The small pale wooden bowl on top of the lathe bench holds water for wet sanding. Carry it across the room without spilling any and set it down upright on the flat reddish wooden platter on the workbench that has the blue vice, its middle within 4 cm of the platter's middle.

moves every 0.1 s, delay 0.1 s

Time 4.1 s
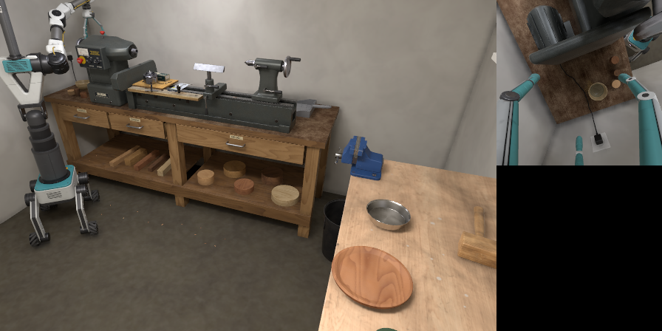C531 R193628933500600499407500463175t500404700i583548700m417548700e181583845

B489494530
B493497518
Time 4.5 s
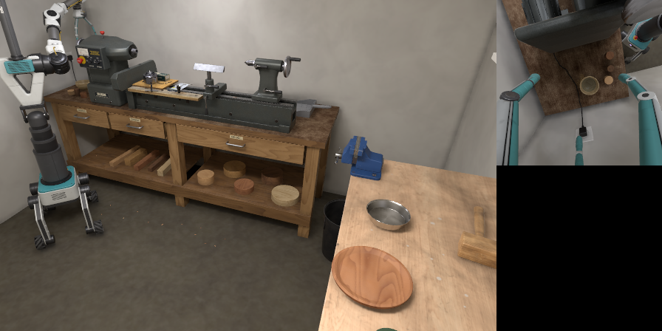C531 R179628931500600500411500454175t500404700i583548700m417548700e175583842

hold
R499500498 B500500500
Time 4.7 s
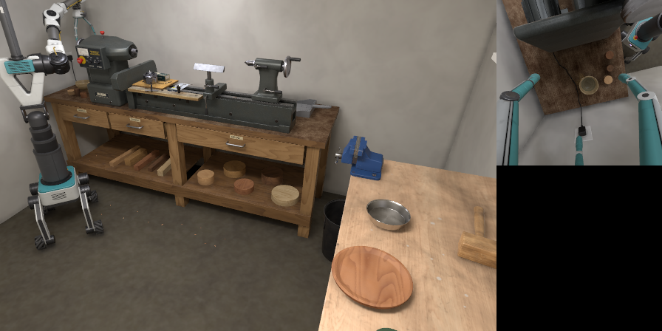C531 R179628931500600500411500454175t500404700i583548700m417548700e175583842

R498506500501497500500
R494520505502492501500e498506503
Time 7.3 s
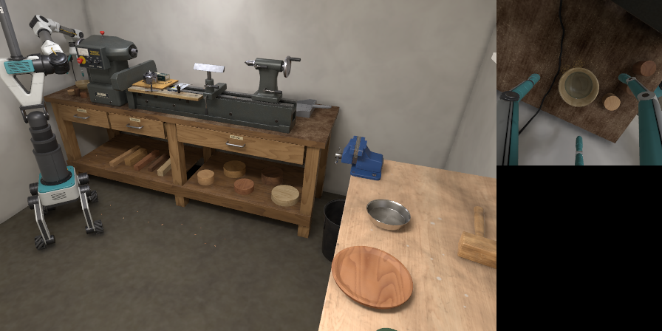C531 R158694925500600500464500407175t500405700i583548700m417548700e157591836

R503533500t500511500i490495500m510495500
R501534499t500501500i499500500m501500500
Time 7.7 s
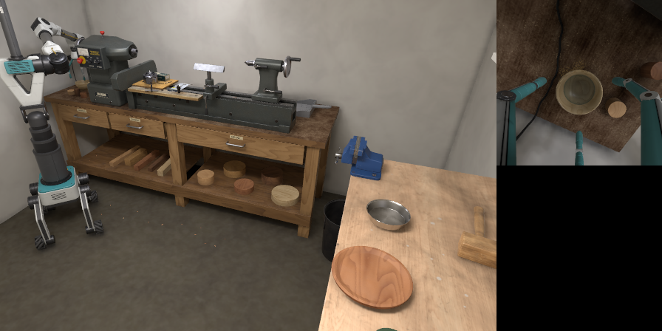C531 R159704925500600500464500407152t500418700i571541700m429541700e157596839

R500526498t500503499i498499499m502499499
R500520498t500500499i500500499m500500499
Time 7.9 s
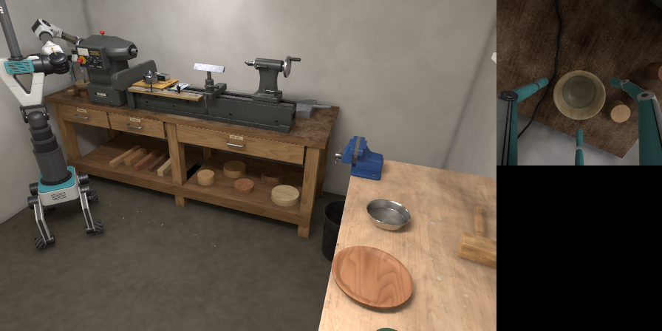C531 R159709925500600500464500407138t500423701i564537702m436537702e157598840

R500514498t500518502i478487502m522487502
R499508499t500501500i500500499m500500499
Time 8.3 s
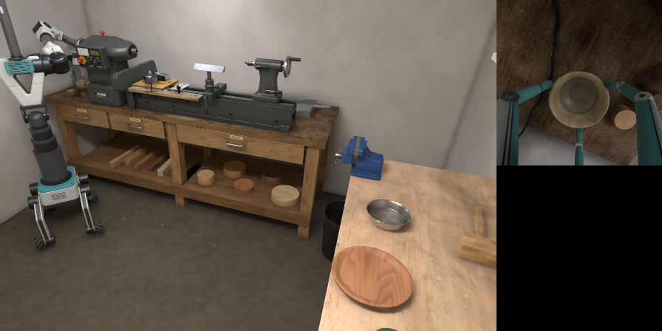C531 R159715925500600500464500407117t500432701i555532702m445531702e156601841

Ri505503499
Ri501500500
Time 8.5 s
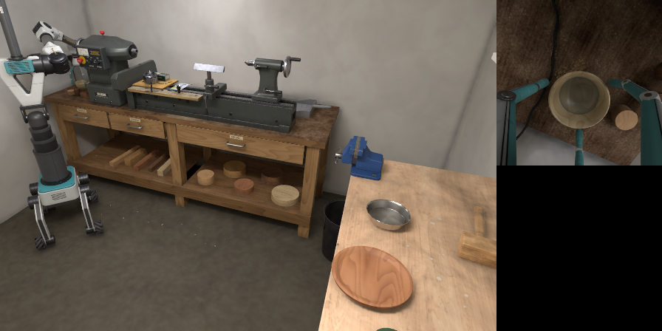C531 R159715925500600500464500407141t500423700i566538699m434538699e156601841

hold
Rt500502500i497498500m503498500
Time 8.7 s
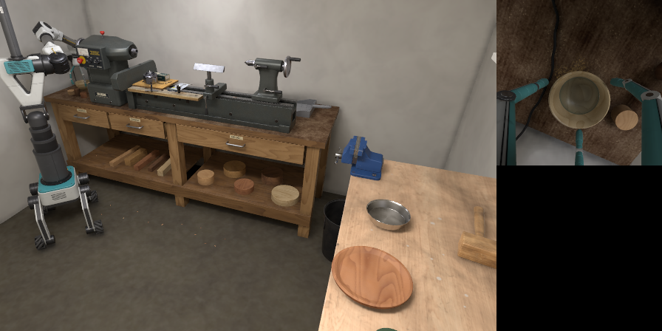C531 R159715925500600500464500407143t500423700i568539699m433539699e156601841

R500499498t500505500i495497500m505497500
R500499497t500507500i493496500m507496500
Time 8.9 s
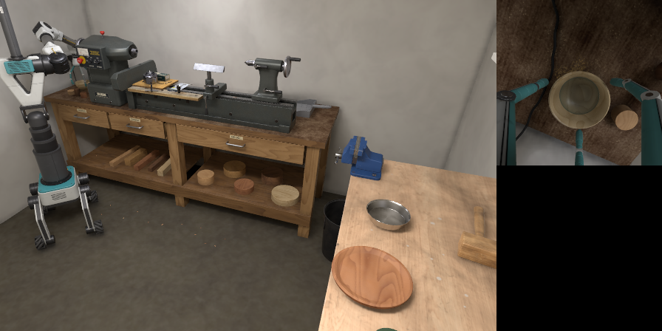C531 R159715925500600500464500407142t500423700i567538699m433539699e156601841

Rt500511500i490495500m510495500
Rt500512500i489494500m512493500
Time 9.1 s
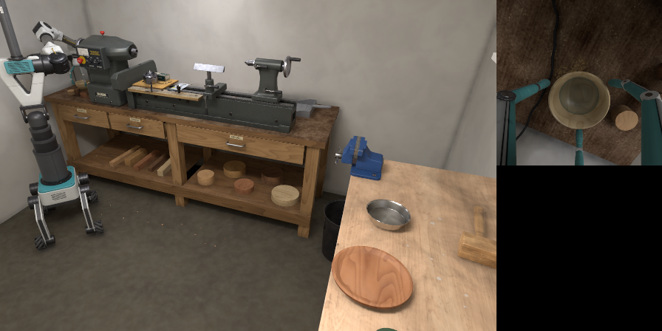C531 R159715925500600500464500407132t500427700i563536699m437536699e156601841

Rt500512500i489494500m511494500
Rt500503500i495497501m505497501
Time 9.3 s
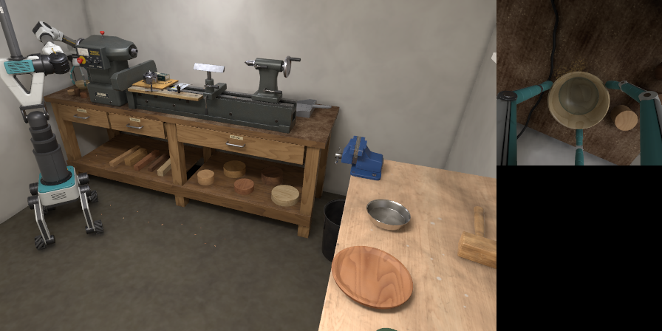C531 R159715925500600500464500407117t500435700i556532699m445532699e156601841

Rt500506500i491494501m508495501
Rt500510500i485491500m514491500
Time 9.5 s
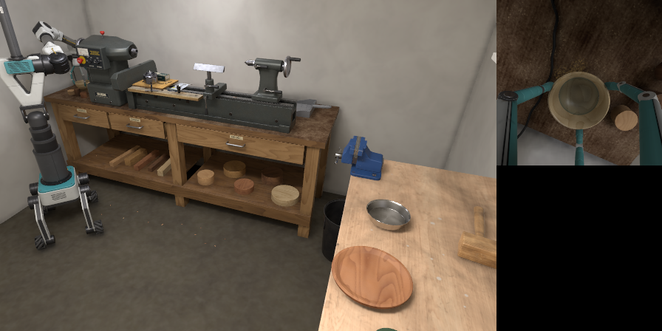C531 R159715925500600500464500407112t500437699i554532699m447531699e156601841

Rt500511500
Rt500511500
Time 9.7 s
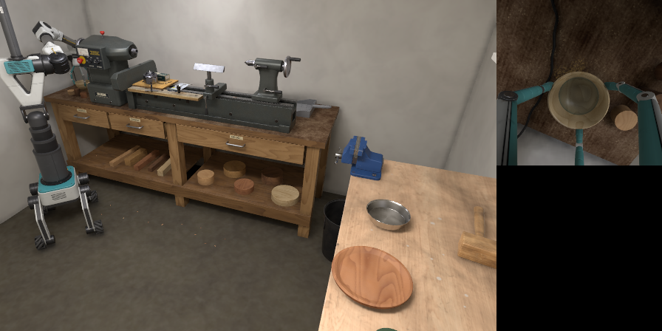C531 R159715925500600500464500407111t500437699i553531700m448530700e156601841

R500496498
R500492498
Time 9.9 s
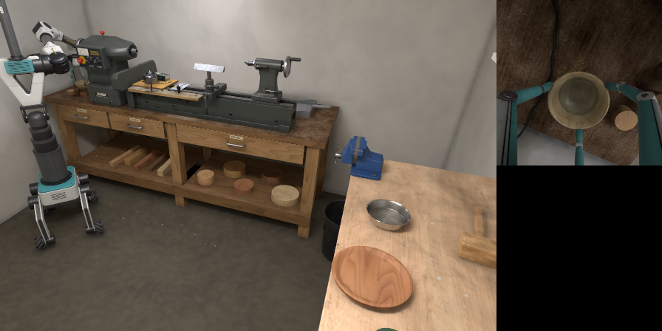C531 R159715925500600500464500407110t500437699i553531700m448530700e156601841

R500483498
R499473499
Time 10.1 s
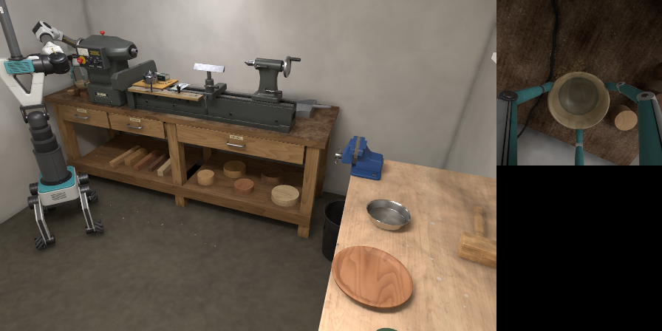C531 R159715925500600500464500407110t500438699i553531700m448530700e156601841

R499461499e506484496
R499451499
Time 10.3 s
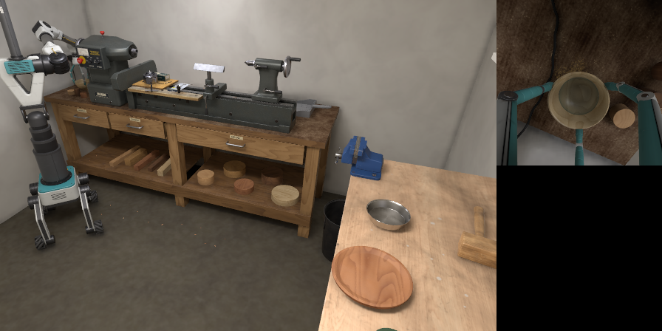C531 R160712925500600500464500407110t500438699i553531700m448530700e156599840

R500442498
R501437498
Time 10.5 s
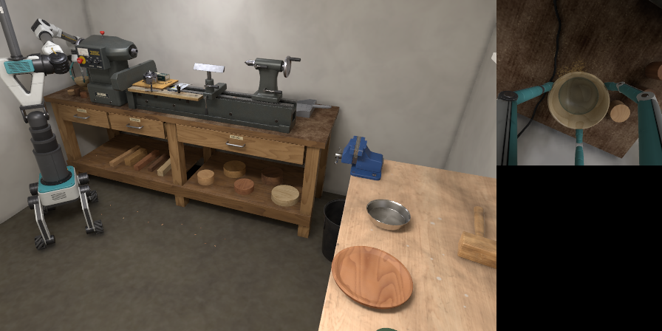C531 R159706925500600500464500407110t500438699i553531700m448530700e157596839

R500434498
R500435498i487490500
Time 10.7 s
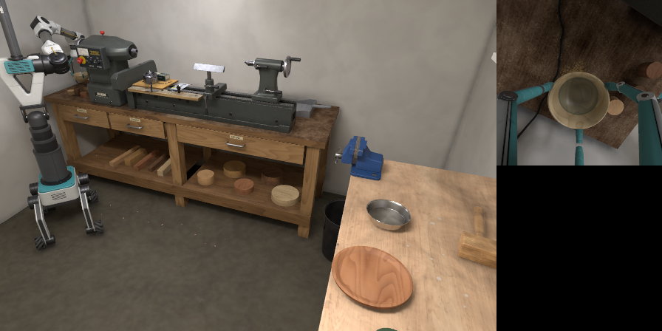C531 R159696925500600500464500407110t500438699i553531700m448530700e157592837

R500440498
R500447498
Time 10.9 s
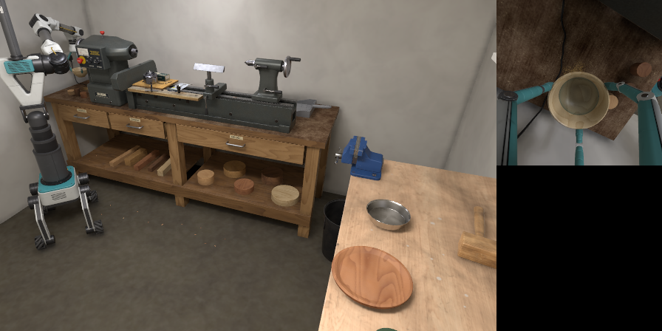C531 R159687925500600500464500407110t500438699i553531700m448530700e158588835

R500459498
R500468498
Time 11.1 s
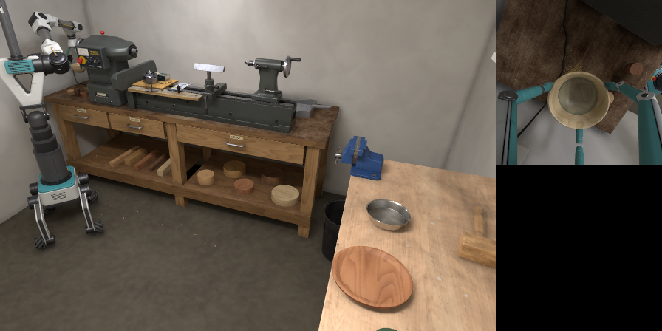C531 R159680925500600500464500407110t500437699i553531700m448530700e159585833

R500480498
hold
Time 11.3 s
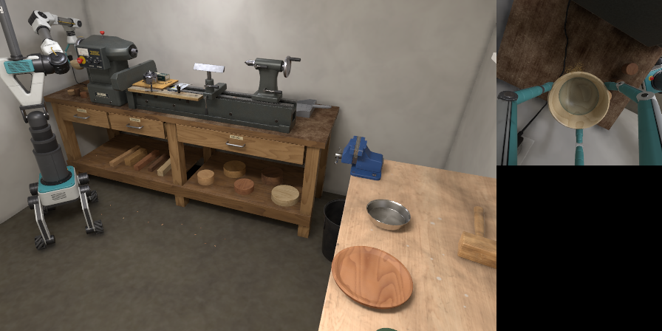C531 R160673925500600500464500407110t500437699i553531700m448530700e159584833

hold
hold
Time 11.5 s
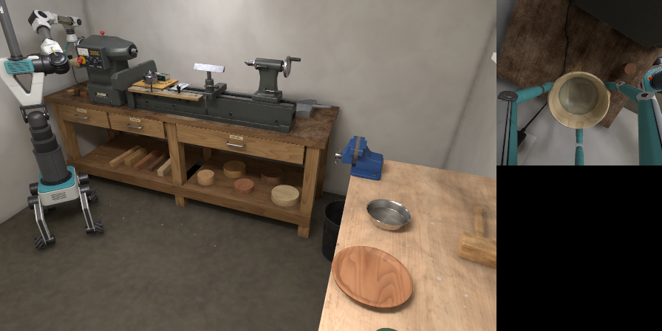C531 R160670925500600500464500407110t500437699i553530700m448530700e160583832

hold
B499501500
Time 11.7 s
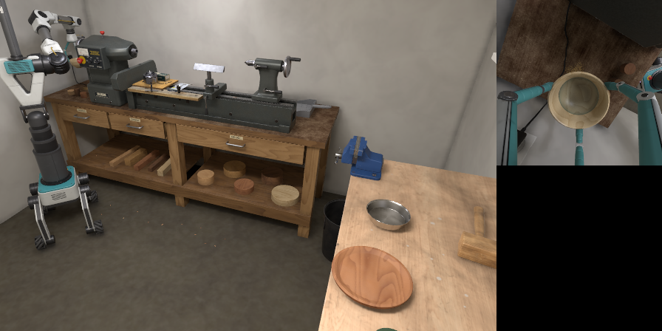C531 R160670925500600500464500407110t500437699i553530700m448530700e160583832

B495503500
B489507500
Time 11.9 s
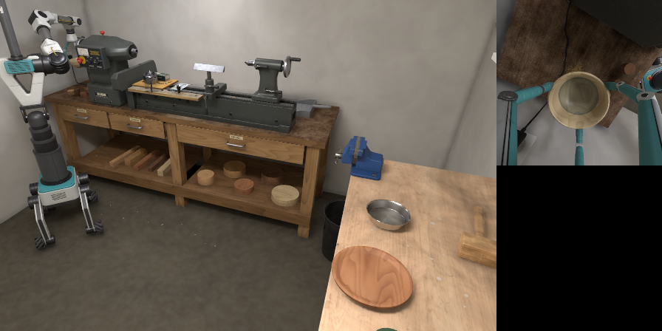C531 R160670925500600500464500407110t500437699i553530700m448530700e160583832

B483511500
B477515500
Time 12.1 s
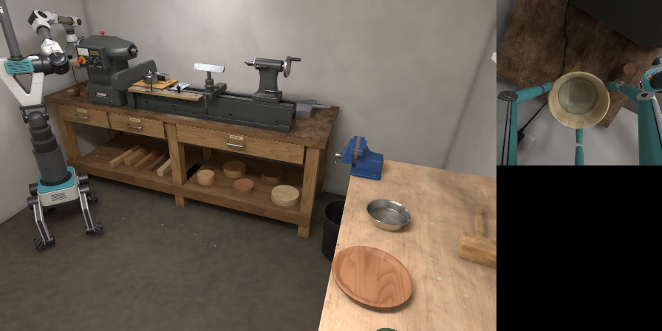C531 R160671923500600500464500407110t500437699i553530700m448530700e160583830

B471519500
B465523500
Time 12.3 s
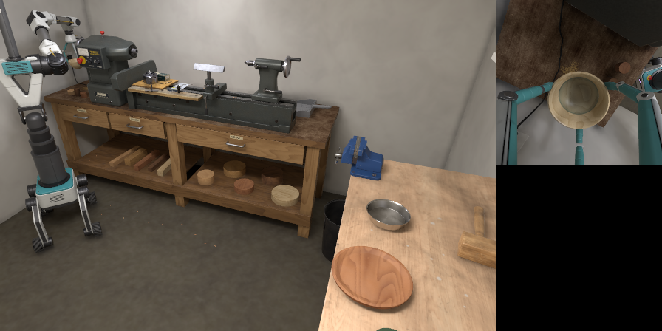C531 R159670918500600500464500407110t500437699i553530700m448530700e159583825

B461526500
B456528500
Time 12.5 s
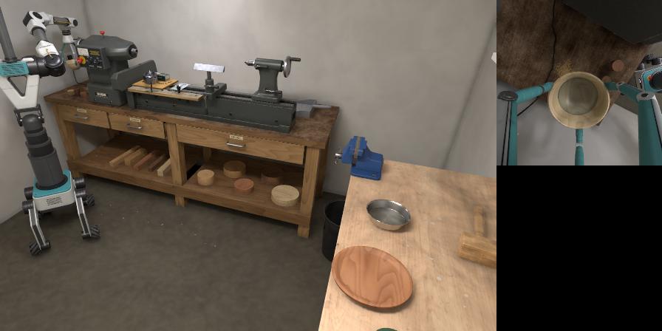C531 R158670910500600500464500407110t500437699i553530700m448530700e158583816

B452531500
B448533500
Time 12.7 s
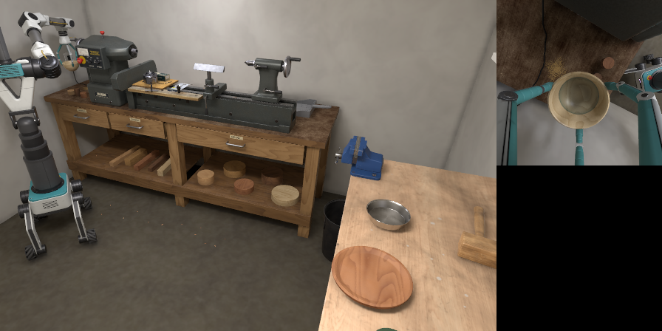C531 R157670902500600500464500407110t500437699i553530700m448530700e157583806

B445536500
Rm512491500 B442538500
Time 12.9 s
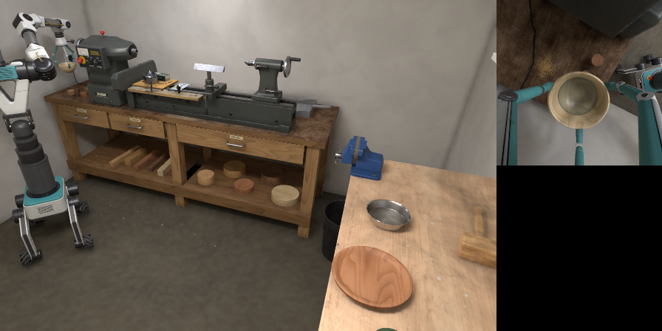C531 R156670887500600500464500407110t500437699i553530700m448530700e156583794

B439540499
B437541499
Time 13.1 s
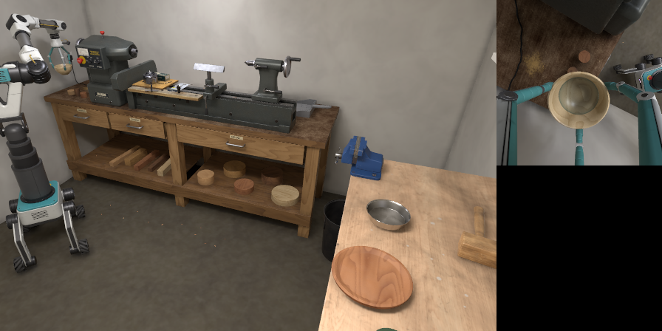C531 R155670873500600500464500407110t500437699i553530700m448530700e154583780

B436542500
B436542500
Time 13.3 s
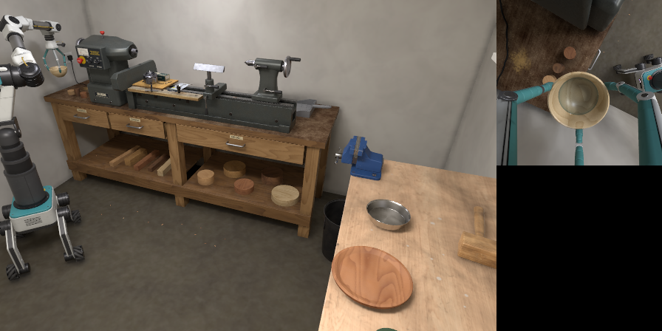C531 R153670857500600500463500407110t500437699i553530700m448530700e153583764

B435542500
B435542500
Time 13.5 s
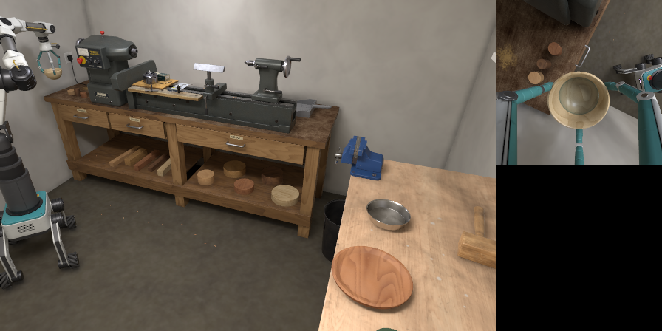C531 R151670841500600500464500407110t500437699i553530700m448530700e151583749

B437541500
B439540499
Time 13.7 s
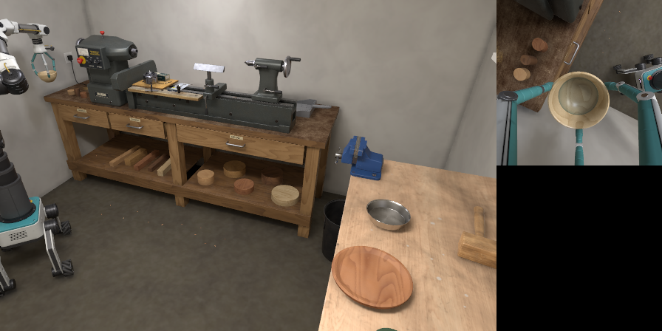C531 R150670825500600500464500407110t500437699i553530700m448530700e150583733

B441539499
B443537500
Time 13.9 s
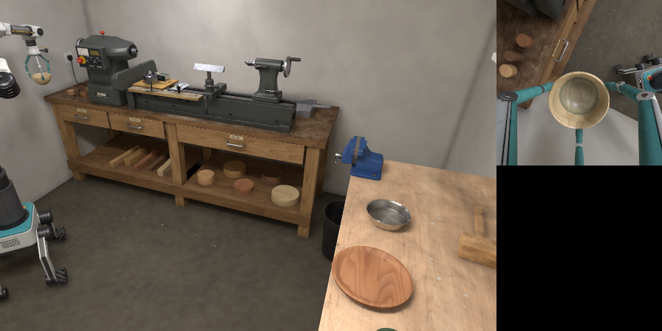C531 R148670810500600500463500407110t500437699i553530700m448530700e148583718

B446535500
B449532500
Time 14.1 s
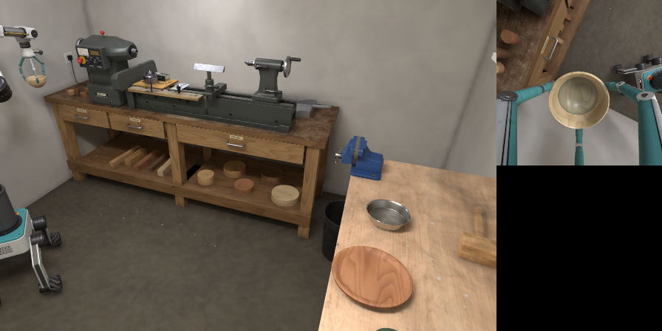C531 R147670796500600500463500407110t500437699i553530700m448530700e147583704

B454530500
B459527500
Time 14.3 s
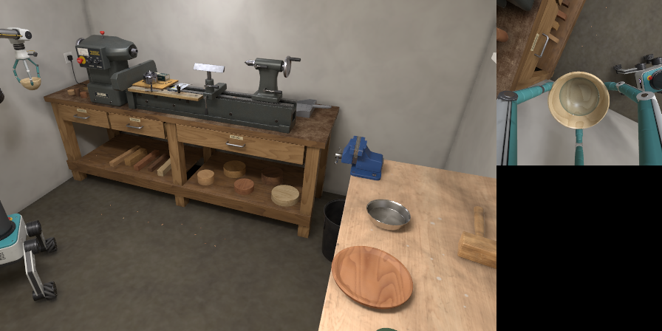C531 R146670784500600500463500407110t500437699i553530700m448530700e146583691

B464524500
B468520500
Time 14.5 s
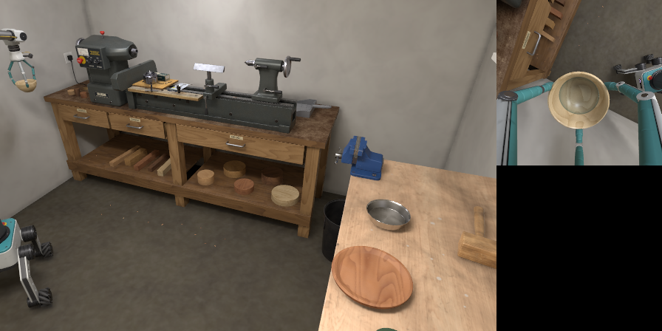C531 R145670773500600500463500407110t500437699i553530700m448530700e145583681

B474517500
B480513500
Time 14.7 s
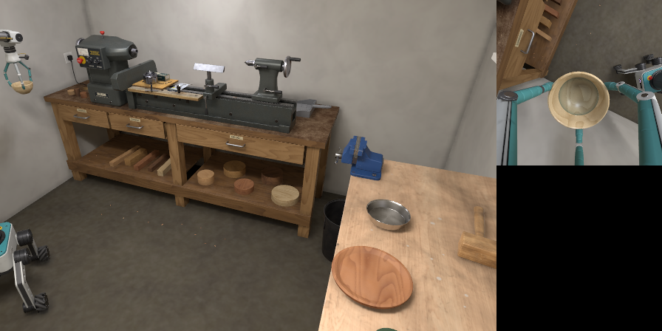C531 R144670765500600500463500407110t500437699i553530700m448530700e144583673

B486510500
B491505500
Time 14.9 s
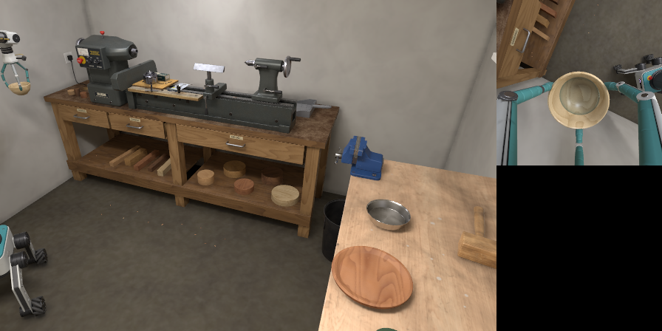C531 R144670760500600500463500407110t500437699i553530700m448530700e144583668

hold
B499497498
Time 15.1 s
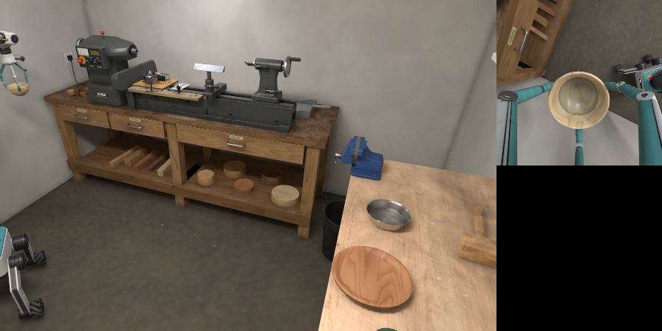C531 R143670757500600500463500407110t500437699i553530700m448530700e144583665

B498494496
B496490494
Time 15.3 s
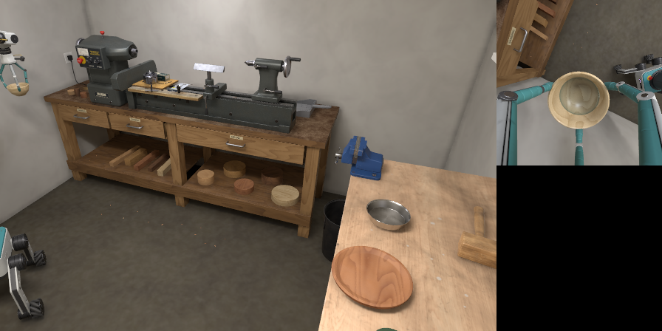C531 R143670757500600500463500407110t500437699i553530700m448530700e144583665

B494487492
B493484489
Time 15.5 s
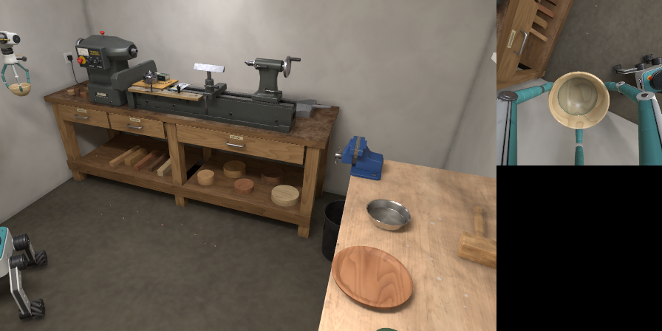C531 R147670758500600500462500407110t500437699i553530700m448530700e147583665

B491480487
B490476485
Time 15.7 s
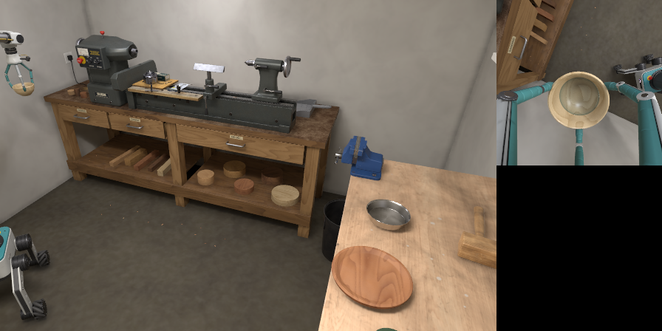C531 R154670758500600500461500408110t500437699i553530700m448530700e152583666

B488473483
B486470480
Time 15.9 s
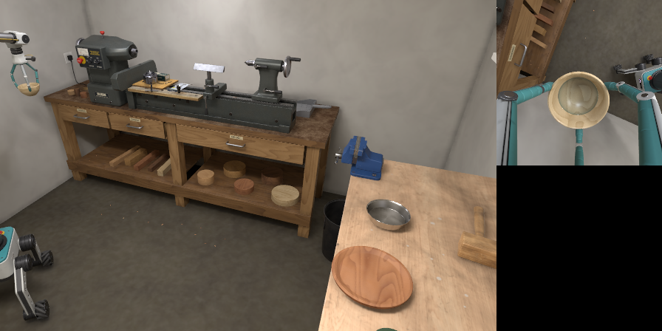C531 R162670758500600500459500409110t500437699i553530700m448530700e159583666

B484466478
B483463476
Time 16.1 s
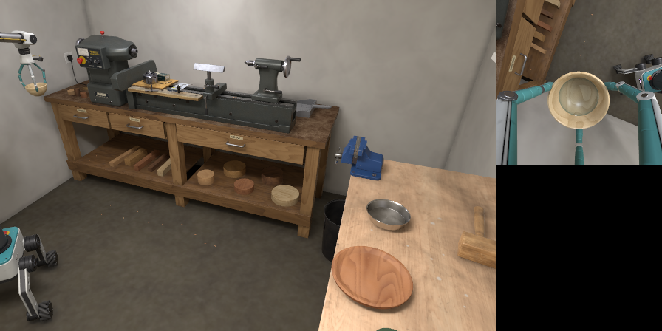C531 R174670758500600500457500410110t500437699i553530700m448530700e168583666

B482460474
B481458472
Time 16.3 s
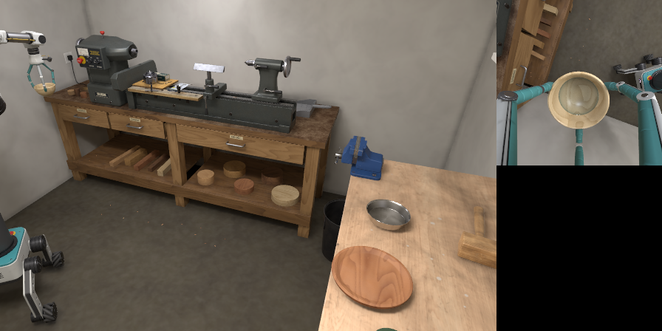C531 R189670758500600500454500411110t500437699i553530700m448530700e180583666

B479455471
B477452469
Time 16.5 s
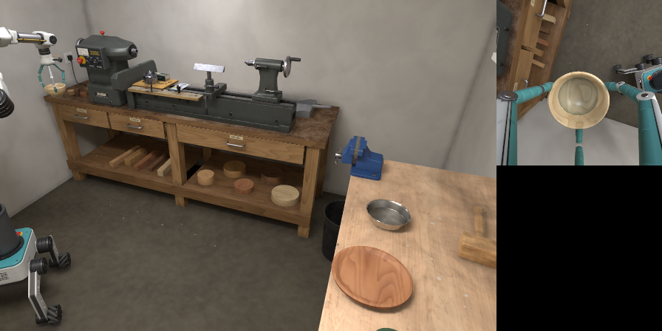C531 R206670757500600500450500413110t500437699i553530700m448530700e193583666

B476449467
B475446465
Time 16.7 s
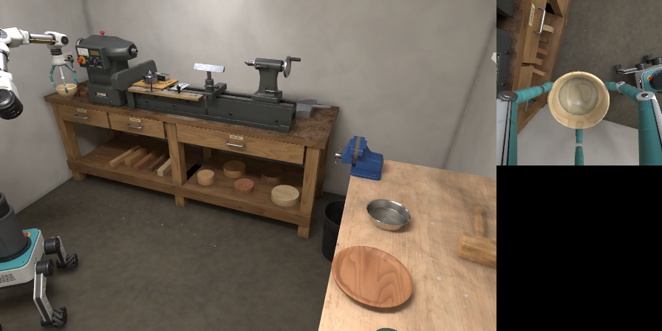C531 R225670755500600500446500416110t500437699i553530700m448530700e208583664

B474444464
B473442462
